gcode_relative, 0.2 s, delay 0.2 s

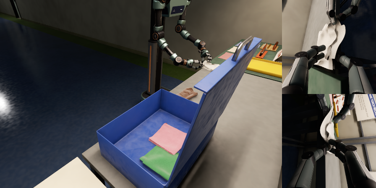R 495 -81 836, 78 61 -17, 21 1 98, 0, tips 0 -5 147, 12 7 148, -12 5 147. L 509 24 845, 63 -63 -45, -59 -1 -81, 16, tips 0 16 145, 12 -16 146, -12 -19 146. Base. Camera 1050 -1586 1458, -56 63 -54, 75 66 0

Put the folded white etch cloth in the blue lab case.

T2 G91 G1 X-1.3 Y-0.1 Z-1.0 A0.0 B0.0 C0.0 S2.9
T2 M100 (thumb) 0.0 -2.9 0.0
T2 M100 (index) 0.0 2.3 0.0
T2 M100 (middle) 0.0 2.2 0.0
